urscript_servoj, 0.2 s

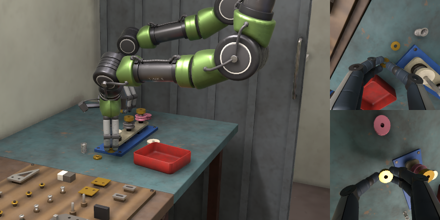R joints -9 30 45 -17 -49 -147, 648 -146 58, -16 5 -99, -95 28 17, 19, tips 0 -19 144, 12 17 144, -12 18 145. L joints -2 6 77 37 -64 113, 535 146 52, 0 0 -100, 52 -85 0, 4, tips 0 10 145, 12 -10 147, -12 -12 147. Torso joints 829. Base. Camera -99 1277 560, 37 -88 -30, -92 -39 2
servoj([-0.1540, 0.5237, 0.7898, -0.2886, -0.8472, -2.5626]) # right
rq_move(217) # right
set_thumb([0.000, -0.019, 0.144]) # right
set_index([0.012, 0.017, 0.144]) # right
set_middle([-0.012, 0.018, 0.145]) # right
servoj([-0.0370, 0.1127, 1.3462, 0.6386, -1.1163, 1.9678]) # left
rq_move(246) # left
set_thumb([0.000, 0.010, 0.145]) # left
set_index([0.012, -0.010, 0.147]) # left
set_middle([-0.012, -0.012, 0.147]) # left
set_torso([0.829])
set_base([0.000, 0.000, 0.0000])

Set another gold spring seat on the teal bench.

servoj([-0.1541, 0.5232, 0.7913, -0.2884, -0.8482, -2.5629]) # right
rq_move(248) # right
set_thumb([0.000, 0.008, 0.131]) # right
set_index([0.012, -0.004, 0.135]) # right
set_middle([-0.012, -0.006, 0.133]) # right
servoj([-0.0320, 0.1314, 1.2370, 0.6673, -1.0437, 1.9000]) # left
rq_move(255) # left
set_thumb([0.000, -0.016, 0.130]) # left
set_index([0.012, 0.012, 0.136]) # left
set_middle([-0.012, 0.010, 0.136]) # left
set_base([0.000, 0.000, 0.0004])
